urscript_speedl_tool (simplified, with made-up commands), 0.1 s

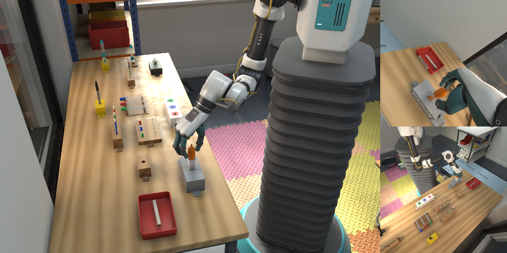R -3 681 850, 0 100 0, -83 0 -55, 33, tips 15 23 125, 24 71 125, 6 71 126, -10 40 65, -22 39 59. Base. Camera 804, -1 57 82, 100 1 0

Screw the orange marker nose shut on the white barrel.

speedl(in_tool([-0.005, 0.004, -0.006, 0.03, -0.03, -1.87]), a=5)
rq_move(166)
set_thumb([0.000, 0.000, 0.000])
set_index([0.000, 0.000, 0.000])
set_middle([0.000, 0.000, 0.000])
set_ring([0.000, 0.000, 0.000])
set_little([0.000, 0.000, 0.000])
set_base([0.000, 0.000, 0.00])
